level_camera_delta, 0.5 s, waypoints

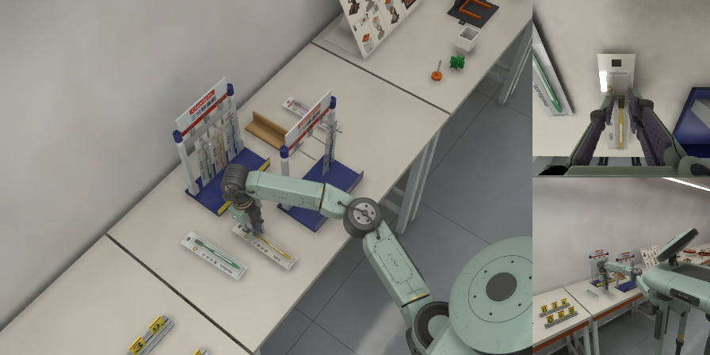R -136 1572 867, 14 98 -11, 63 0 77, 24. Base. Camera 1611, -5 83 56, 100 6 0

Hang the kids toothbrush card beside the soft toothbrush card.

R560430493521503526497 B500500500
